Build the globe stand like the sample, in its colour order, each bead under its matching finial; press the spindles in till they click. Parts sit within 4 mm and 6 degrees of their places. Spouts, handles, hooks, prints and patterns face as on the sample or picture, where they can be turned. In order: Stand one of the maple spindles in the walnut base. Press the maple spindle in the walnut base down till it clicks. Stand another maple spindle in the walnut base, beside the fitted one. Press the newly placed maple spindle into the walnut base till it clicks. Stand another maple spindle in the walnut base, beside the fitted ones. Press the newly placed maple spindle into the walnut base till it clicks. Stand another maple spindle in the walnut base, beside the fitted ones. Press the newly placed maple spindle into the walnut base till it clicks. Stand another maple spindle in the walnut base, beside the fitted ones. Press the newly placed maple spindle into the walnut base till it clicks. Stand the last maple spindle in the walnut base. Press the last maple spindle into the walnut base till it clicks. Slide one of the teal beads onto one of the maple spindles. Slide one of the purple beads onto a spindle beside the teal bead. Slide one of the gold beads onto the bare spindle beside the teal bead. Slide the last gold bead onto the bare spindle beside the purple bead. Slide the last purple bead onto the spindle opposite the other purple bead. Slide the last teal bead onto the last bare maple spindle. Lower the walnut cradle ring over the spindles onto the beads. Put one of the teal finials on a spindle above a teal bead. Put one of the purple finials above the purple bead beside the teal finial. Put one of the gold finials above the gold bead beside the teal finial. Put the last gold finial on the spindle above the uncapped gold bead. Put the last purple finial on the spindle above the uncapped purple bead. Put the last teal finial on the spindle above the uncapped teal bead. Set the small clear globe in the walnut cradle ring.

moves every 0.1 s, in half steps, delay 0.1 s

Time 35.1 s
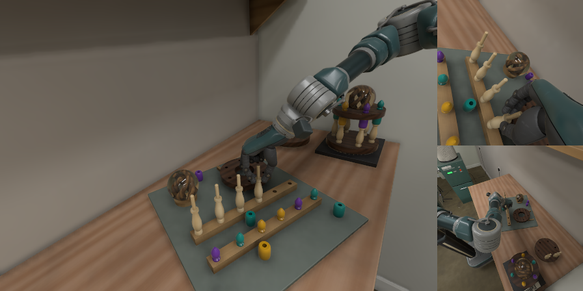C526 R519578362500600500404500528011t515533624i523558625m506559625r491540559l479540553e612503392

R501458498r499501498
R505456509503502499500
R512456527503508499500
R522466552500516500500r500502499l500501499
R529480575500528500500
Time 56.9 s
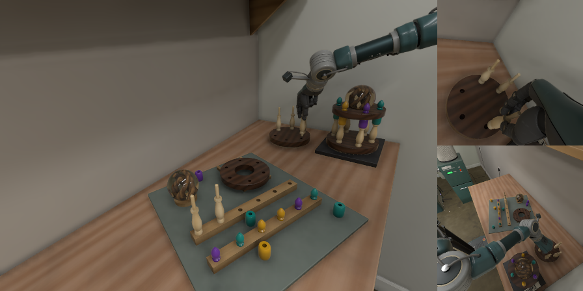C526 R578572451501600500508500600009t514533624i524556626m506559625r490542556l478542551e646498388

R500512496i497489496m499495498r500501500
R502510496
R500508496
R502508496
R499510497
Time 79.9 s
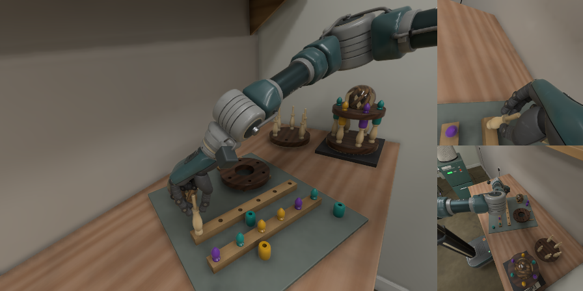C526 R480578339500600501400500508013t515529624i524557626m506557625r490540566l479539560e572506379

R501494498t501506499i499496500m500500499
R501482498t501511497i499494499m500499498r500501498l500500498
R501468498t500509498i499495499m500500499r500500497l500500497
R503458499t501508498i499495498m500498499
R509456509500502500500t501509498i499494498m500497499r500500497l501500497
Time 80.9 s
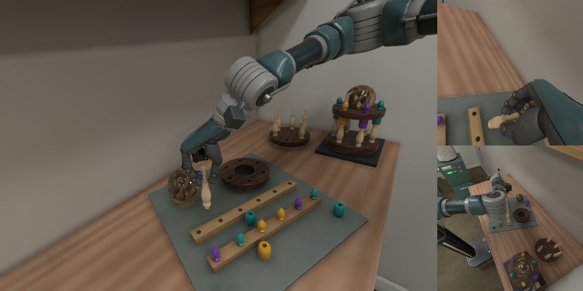C526 R488565349500600500402499522010t515531624i524556626m506556624r490540559l479539554e581499384

R568502586501538498500r500501498l500501498
R569496589500538500500
R569496589500538500500
R571498590500538500500
R571500590501538498500m500497499r500501499l500501499
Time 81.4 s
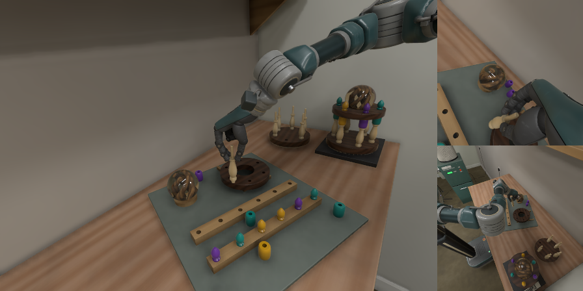C526 R505565372500600500415500552010t514531624i524556626m506556624r490541557l479540552e599498391

R569498589501538498500
R569498589501536498500e562492504
R569496589501538498500r500502499
R571498590501538498500
R572500588500538500500
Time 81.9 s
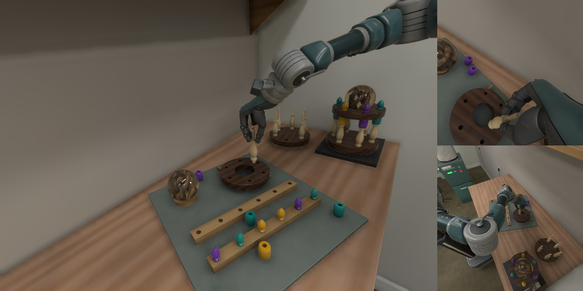C526 R522565395500600500436500577010t514531624i524556626m507556625r490542556l478541551e616497393

R571498590500538500500
R571496590500538500500
R569498589501538498500
R569496589501538498500
R569498589501538498500
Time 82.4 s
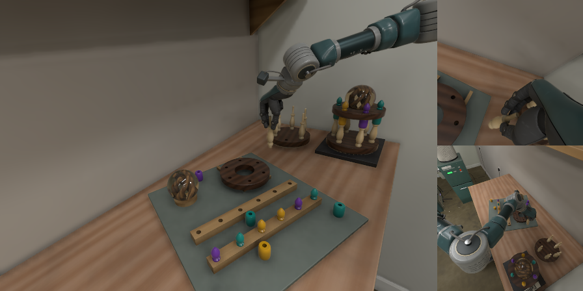C526 R539565419501600499465501594010t514531624i524556626m507556625r490543556l478541551e629497392

R569496589502538501500e526492496
R570496587502538501500
R570496587502538501500
R563502578501534498500
R549510560501528498500
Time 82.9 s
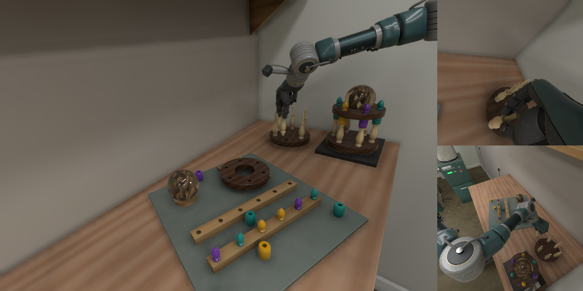C526 R557565442500600499497501600010t514531624i524556626m507556625r490543556l478541551e635497391

R531524538501520498500
R517538521i499493497m499498500r499500500l500501500
R509536509
hold
hold
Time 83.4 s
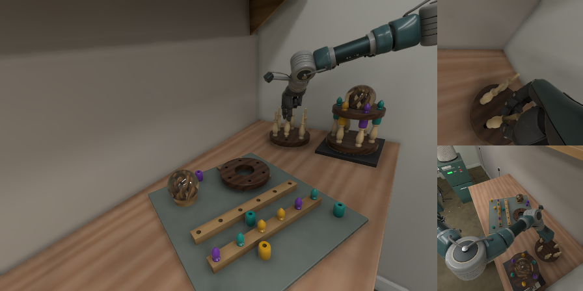C526 R563572450501600499509501600010t514531624i524556625m506557625r490543556l478542551e634499391

R500498496
hold
hold
R501504498496500500500
R501508498494500499500
R498510499495500497500
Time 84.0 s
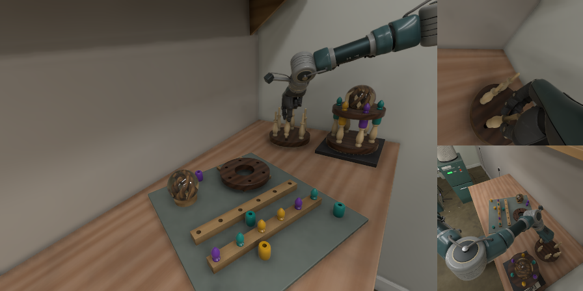C526 R563572450501600499509501600010t514531624i524556625m506556625r490543556l478542551e633499391

R499510497
R500510496498500499500
R502508496
R501510498
R501512498t503509498
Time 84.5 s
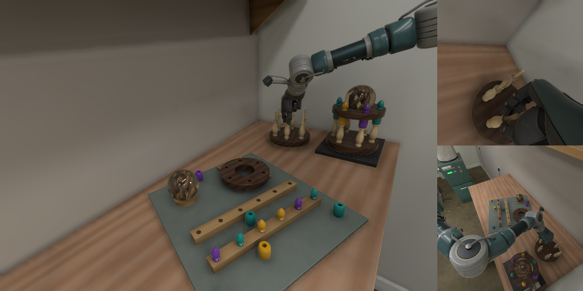C526 R563575450502600495509504600010t514531624i524556625m506556625r490543556l478542551e632500392

R502510496
hold
hold
hold
hold
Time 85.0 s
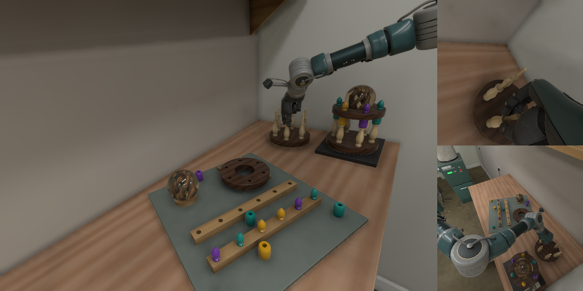C526 R563577450502600496509504600010t515531624i524556625m506556625r490543556l478542551e631501392

R501502498t501505499i499496499m500499500
Rt500501500i500499500m500500501
R500502496t500499500i500501500m500501500
Rt500498500i500502500m500502500
R500488491505500503500t500498500i500502500m500503500
R499476488511500505500t500497500i500503500m500503500
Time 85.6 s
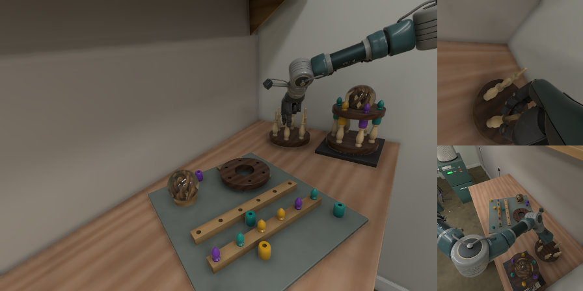C526 R563578450502600495509504600014t514529625i525557626m506557626r490543556l478542551e631501392

R499476488t500498500i500505500m500505500r500499501l500499501
Rt501501500i499505500r500499502l500500503
Rt501503500r500498506l500499504
Rr500499504l501498506
R502498496l501498503
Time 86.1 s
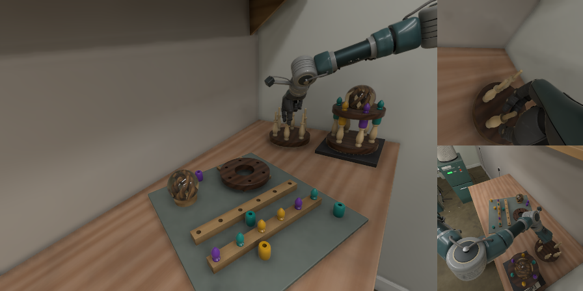C526 R562574449500600500509500600020t515528625i524563626m506563626r490541558l478542554e634500391

Rr501498503l501500502
R502498496t500506500i500494500m501494500r500499505l501499503
R499500497
R499502497t500506500i500493500m500494500
R501502498t500506499i500493499m500494499
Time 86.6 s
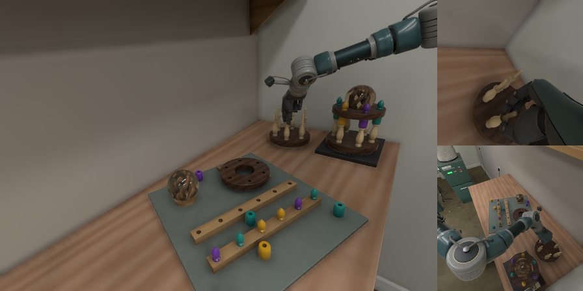C526 R563575449500600500509500600011t515533625i524559626m507559626r490540565l479539559e634500391

R502502496t500506500i500493500m500494500
R502504496m500495500
R502508496t500502499i499499499m500499499
R501518498t500507497i499497498m500498498r500501499l500500498
R501524498t501513495i499495497m500497498r500500497l501500497
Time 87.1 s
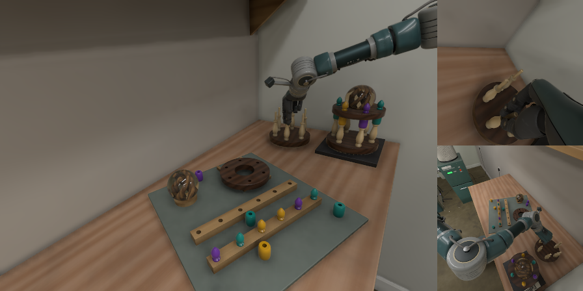C526 R563575449500600500509500600000t515538625i524552626m506552625r490540566l479539560e633500391

R502530496t502515494i499496497m500497498
R503534495t502516495i499495498m499495499r500500497l501501497
R503538497499500497500i498495497r500500497
R505540498l500500498
Rr500500497l500500498
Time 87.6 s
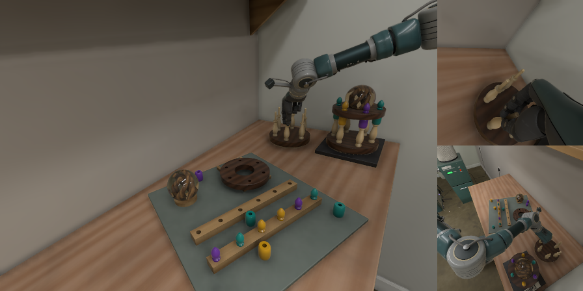C526 R562576449499600501509499600000t515538624i524550625m506550623r490540562l479540556e632501392

hold
Rr500501497l500501498
hold
hold
R504524495t502512496i499495498m500497499l500501499
R503508493t501504499i500498500m500499500l500500499
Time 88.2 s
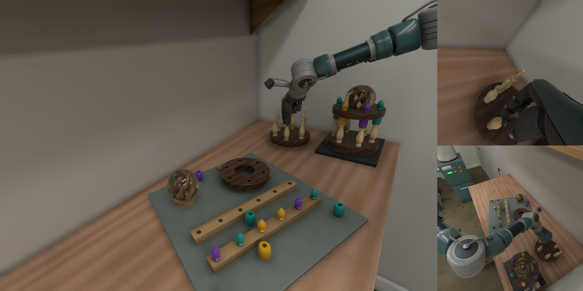C526 R562576450499600501508499600000t514538624i523551625m505550623r490541558l478540553e632501392

R503502495t500499500i499500500m500501500r500500501l500500501
R503494495t500498500i499501500
R502478492t499497500i500502500m500502500
R503458493t500497500i500503500m500502500
R501444494t500495500i500507499m500507500r500500501l500499501
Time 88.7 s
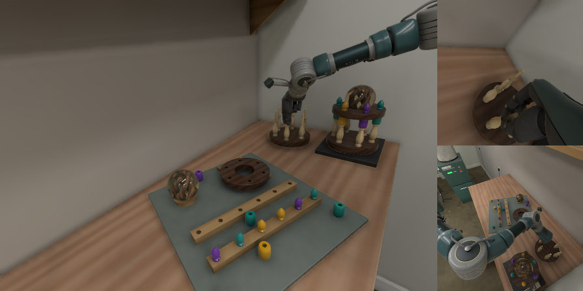C526 R562575450500600500509500600001t514536624i523553626m505551623r490541559l478541553e633501391

R499442493500498500500t500490500i500515499m500514501r500499504l500500502
R491448476500490500500t500486500i500521498m501518502l500500502e512482499
R481458456500482500500t501485500i500519500m501518502r500500504e517484497
R473472424500474500500t501490500i500510501r500501503l500500502e523488497
R470484403500468500500m500506500r500500502
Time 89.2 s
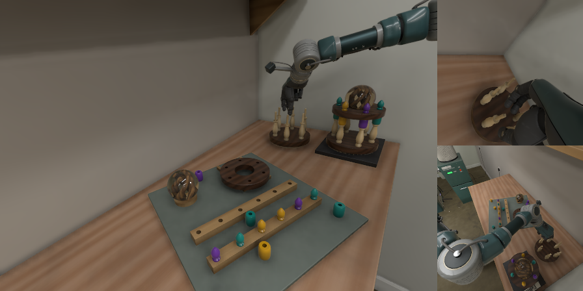C526 R561562445500600500503500600036t514521624i523575624m506571625r490540563l478540555e637496391

R472492388500464500500r500500502
R480498385500464500500i500499500m500501500l501500502
R488506393498466499500l501499503
R495508405498466499500
R498510418500462500500l500499501
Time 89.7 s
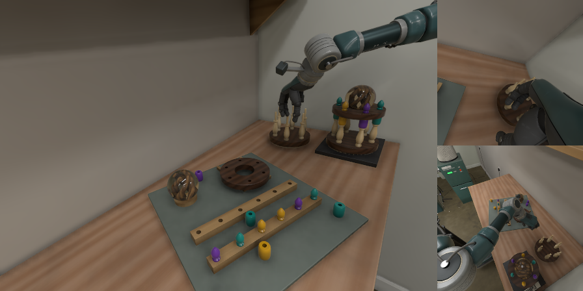C526 R555561420500600501474499597046t515516624i523577625m506577625r490540566l478540558e644496389

R502510428500460500500
R504514429499460502500
R507514428497462501500
R509518423500462500500
R511518419500460500500
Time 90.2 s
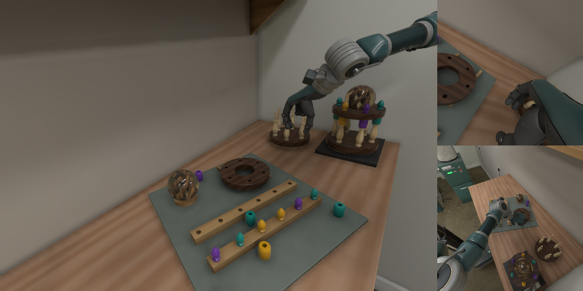C526 R556564401500600500444500583046t515516624i523577625m506577625r490540566l478539559e651497386

R514524412500460500500
R516524408500460500500
R518528405498460499500
R517526406498460499500
R517528406500460500500
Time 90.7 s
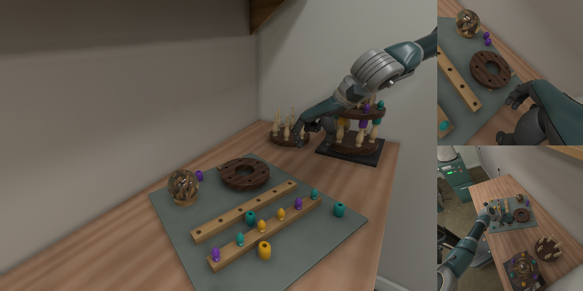C526 R560570380500600501419500558046t515516624i523577625m506577625r490540566l478539559e658499383

R517528406500460500500
R518526409500460500500
R518526414498462499500
R514530427497468501500
R511536443499476502500
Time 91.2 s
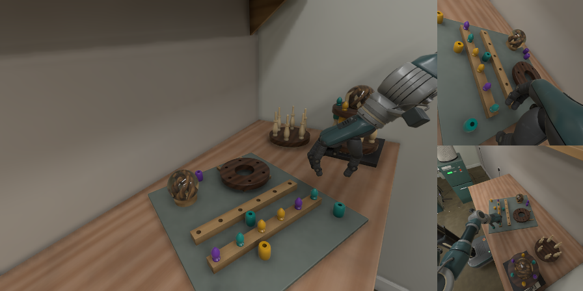C526 R564576358500600501404500528046t515516624i523577625m506577625r490540566l478539559e659500382

R505542465500486500500
R503544479
R500534491
hold
R502502496
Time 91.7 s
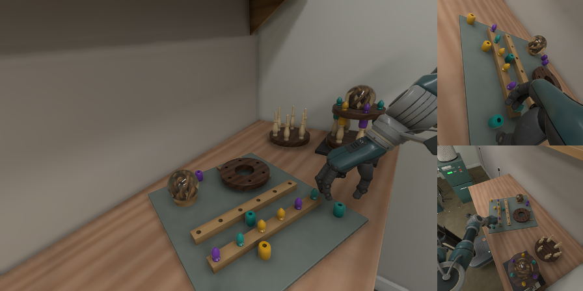C526 R566586350500600500401500516046t515516624i523577625m506577625r490540566l478539559e655504384

hold
hold
R497508497t500505500i500495500m500496500e510516493
R497516497m500495500e511528490
R500522496t500505500i500495500m500495500e515534487
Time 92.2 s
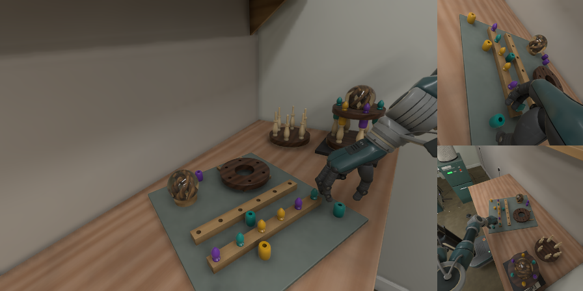C526 R565587349500600500401500516044t515517624i523576625m506576625r490540566l478539559e655505384

R499522497t500504500i500495500m500495500e516534485
R499524497t500504500i500495500m500495500e516536483
R501524498t500504500i500495500m500495500e520536481
R501518498500502500500t500504500i500495500m500495500e516526485
Rt500505500i500495500m500495500e510512492
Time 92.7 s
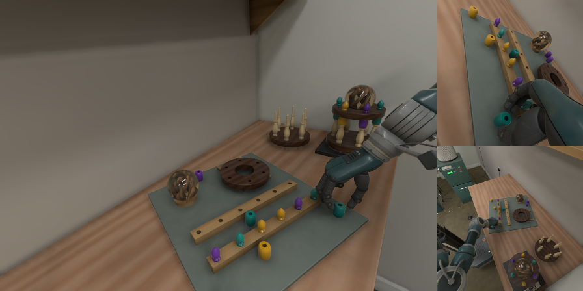C526 R565593349500600500401500516029t515524625i523568625m506568625r490540566l478539559e659515380

Rt500505500i500495500m500495500
Rt500505500i500494500m500495500
Rt500501500i500499500m500499500
Rt500506498i500497499m500498499
Rt501512497i499496498m500496498r500500497l501500497
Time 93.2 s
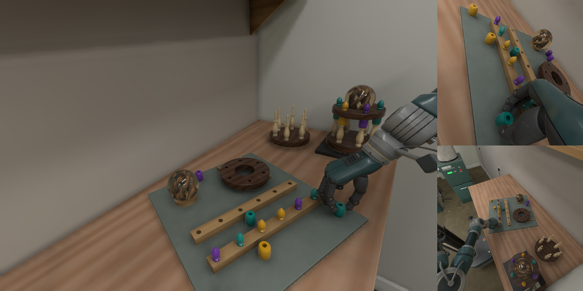C526 R565594349500600500401500517021t515527625i524562626m506562626r490540566l478539559e660517379

Rt501515496i499494498m500494498
Rm500494497r500500497
Ri499492498m499493497r500500497l501501498
Rl501501498
R501496498r500500497l500500498
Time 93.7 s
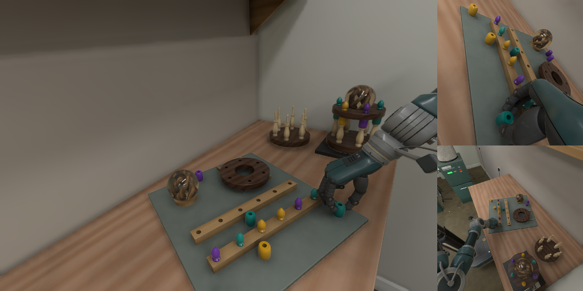C526 R565594349500600500401500517018t515529624i524562626m506562625r490540562l479539556e660517379

R500482500r500500497l500500498
R501466507500502500500
R503454528500508500500r500501498l500501498
R506448549500518500500
R507442571502526501500
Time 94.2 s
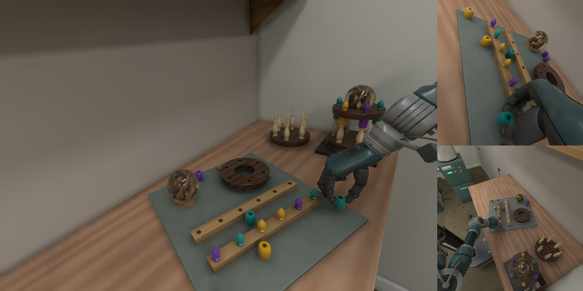C526 R566588352500600499402500519018t515529624i524562626m506562625r491540558l479540553e661512380

R509438586502530501500r499501499l500501499
R508434592500532500500
R508432592500532500500
R508432592500532500500r500501499l500500499
R508432592502532501500
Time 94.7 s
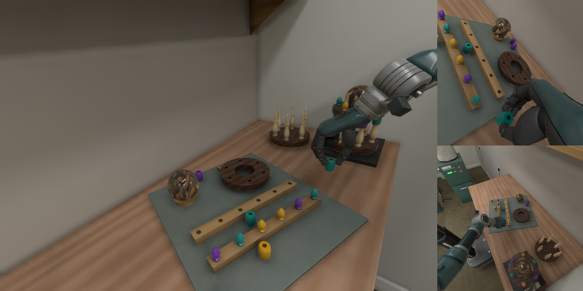C526 R568573373500600500410500543018t515529624i524562626m506562625r490541557l478542552e666496378

R508434592502532501500
R509434590503530499500
R511434591501530498500
R510432593500532500500
R510434593502534501500
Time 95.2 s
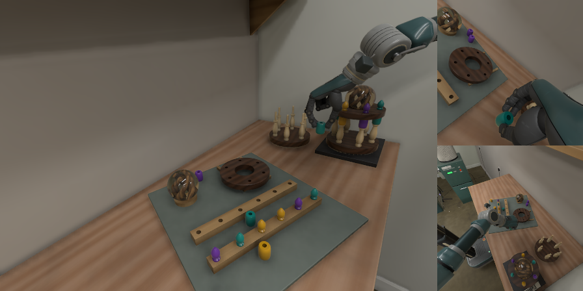C526 R570557397500600500424500566018t515529624i524562626m506562625r490542556l478541551e669489375

R508438592502534501500
R508446592503536499500
R508456592503538499500
R508468587502540501500
R508478587502538501500
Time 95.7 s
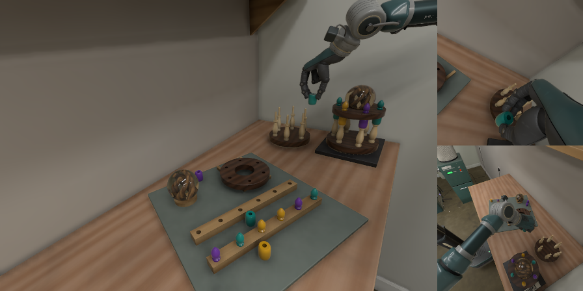C526 R572542421500600501448499585018t515529624i524562626m506562625r490542556l478541551e665495378

R509490595501534498500
R511500604501530498500
R512516607503530499500e445540523
R511528606503530499500e442540520
R510542602503530499500
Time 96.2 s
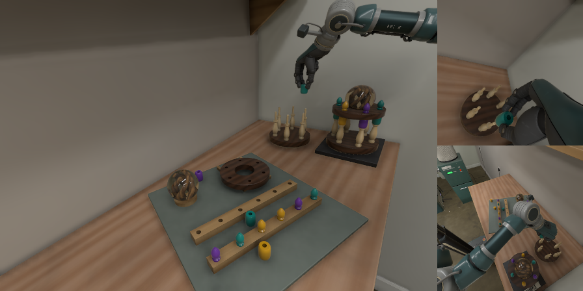C526 R574541446500600500475500597018t515529624i524562626m506562625r490542556l478541551e653507384

R510552597502530501500
R511560591504530500500
R509560581504528500500
R506552562503524499500
R506536545503518499500
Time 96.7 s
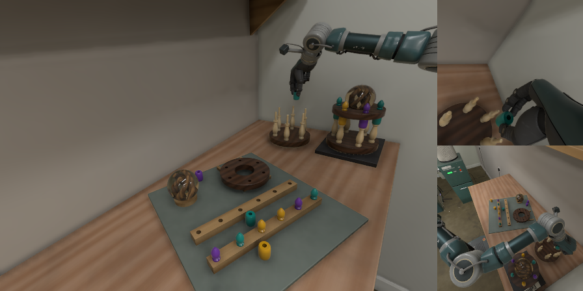C526 R576554471500600501501499600018t515529624i524562626m506562625r490542556l478541551e637517388

R503518521
hold
R501498498
hold
hold
